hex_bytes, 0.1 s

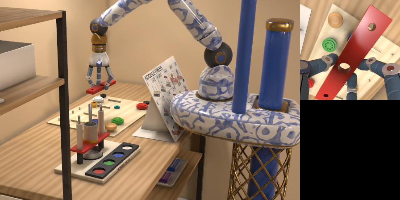R -201 536 1808, 0 100 0, -91 0 41, 31, tips 0 -31 147, 14 13 144, -15 13 143. Base. Camera 725, 1 31 95, 100 -3 0

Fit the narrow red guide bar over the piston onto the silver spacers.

9037A1796800800800E2B800800800800800800800800800800800800
